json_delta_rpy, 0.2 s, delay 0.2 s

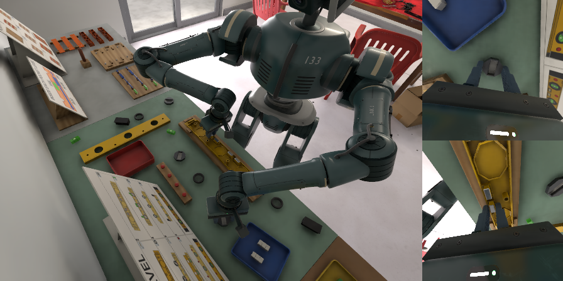R 267 -172 41, -8 -23 -97, 94 -34 0, 15. L 524 33 18, -1 0 -100, 63 -77 0, 41. Base. Camera 776 105 707, -56 -30 -77, -52 85 5

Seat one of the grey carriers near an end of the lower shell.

{"right": {"position": {"x": -0.9, "y": -0.5, "z": 10.0}}, "left": {"position": {"x": 0.0, "y": -0.1, "z": 10.1}, "grip": 0.29}}
